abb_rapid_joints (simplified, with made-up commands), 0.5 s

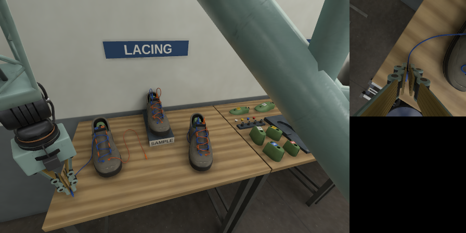R joints -32 46 101 0 29 6, 718 429 47, 5 3 -100, 43 -90 -1, 5. Torso joints 162. Camera 305 176 585, 79 -25 -56, -28 -96 3
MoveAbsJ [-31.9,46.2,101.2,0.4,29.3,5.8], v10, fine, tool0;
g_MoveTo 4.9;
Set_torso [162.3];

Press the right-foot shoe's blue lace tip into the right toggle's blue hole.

MoveAbsJ [-30.3,37.0,117.3,7.8,-2.3,1.8], v200, fine, tool0;
g_MoveTo 0.0;
